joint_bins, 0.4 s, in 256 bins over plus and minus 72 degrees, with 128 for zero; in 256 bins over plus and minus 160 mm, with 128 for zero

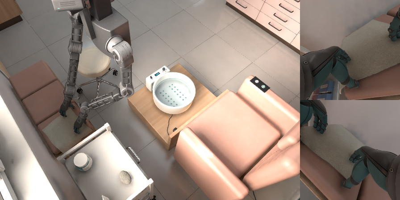R joints 17 9 -53 67 -10 -42 49, 493 -18 81, 1 0 -100, 98 21 1, 75, tips 15 1 124, 21 92 125, 4 91 125, -12 93 122. L joints 3 12 -30 76 -18 -47 53, 492 162 81, 1 0 -100, -98 -19 -1, 75, tips 15 -1 124, 21 -92 125, 4 -91 125, -12 -93 122. Torso joints 231. Base. Camera 525 1078 1796, -31 -37 -87, -75 66 -1

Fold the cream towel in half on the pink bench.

121 134 130 140 125 124 131 208 128 128 128 128 128 128 128 129 128 128 128 128 126 127 125 132 126 127 128 206 128 128 128 129 127 128 129 128 128 128 128 128 128 128 128 128
